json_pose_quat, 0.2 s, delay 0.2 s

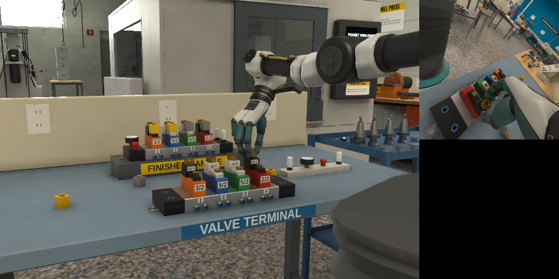R 605 -280 116, 0 0 -100, -10 100 0, 30, tips 15 24 124, 24 69 126, 6 69 125, -10 40 66, -21 39 60. Base. Camera -49 490 323, 72 -67 -17, -68 -73 0
{"arm": {"position": [0.605, -0.280, 0.116], "rotation": [0.002, -0.049, 0.999, 0.000], "gripper": 0.030, "thumb": [0.015, 0.024, 0.124], "index": [0.024, 0.069, 0.126], "middle": [0.006, 0.069, 0.125], "ring": [-0.010, 0.040, 0.066], "little": [-0.021, 0.039, 0.060]}, "base": [0.000, 0.000, 0.000]}

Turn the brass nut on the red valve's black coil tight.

{"arm": {"position": [0.604, -0.280, 0.116], "rotation": [0.002, -0.048, 0.999, 0.000], "gripper": 0.018, "thumb": [0.015, 0.030, 0.124], "index": [0.024, 0.061, 0.126], "middle": [0.007, 0.062, 0.126], "little": [-0.021, 0.040, 0.060]}}
